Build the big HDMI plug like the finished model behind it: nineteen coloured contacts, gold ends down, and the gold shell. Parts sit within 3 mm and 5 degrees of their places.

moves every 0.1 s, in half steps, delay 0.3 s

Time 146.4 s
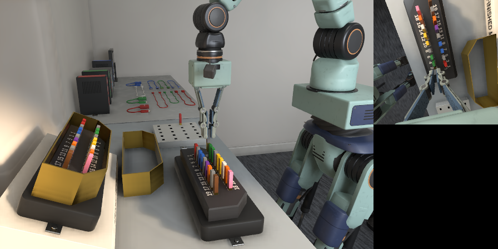C518 R511565433499600500402499480007e570435458

hold
R500506500
R500514500
R500526500
R500534500
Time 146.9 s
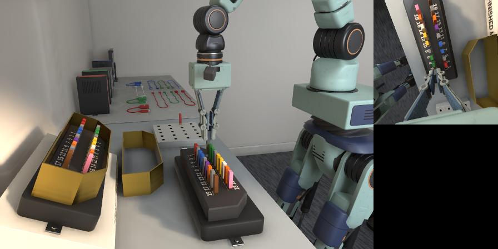C518 R511566433499600499402499480007e569435458

R500530500
R500518500500500500513
hold
hold
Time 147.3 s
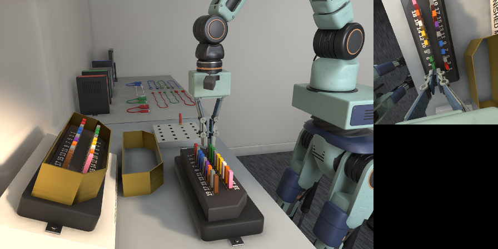C518 R511571433499600499402499480007e566438456

R500500500
hold
hold
R500478500
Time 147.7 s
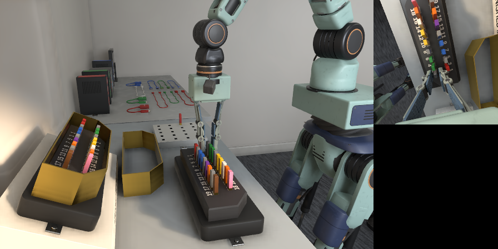C518 R511574433499600499402499480020e565439456

R499456504
R496434518
R494428536
R487444563
